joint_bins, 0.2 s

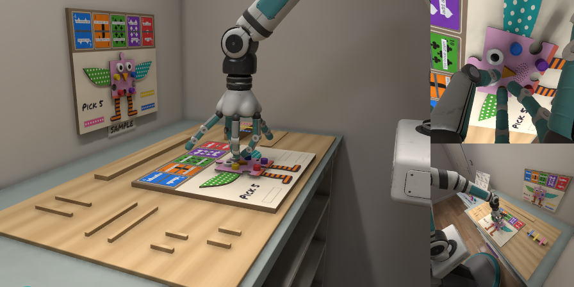R joints -1 17 120 0 43 -139, 508 10 65, 0 0 -100, -76 64 0, 17, tips 0 -17 146, 113 -37 129, 9 13 147, -10 14 147, -112 -37 129. Torso joints 642. Base. Camera 174 867 336, 40 -88 -27, -91 -42 0

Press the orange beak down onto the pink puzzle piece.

130 126 132 128 127 126 15 128 130 128 128 128 128 127 126 128 129 126 128 128 128 128 128 128 128 128
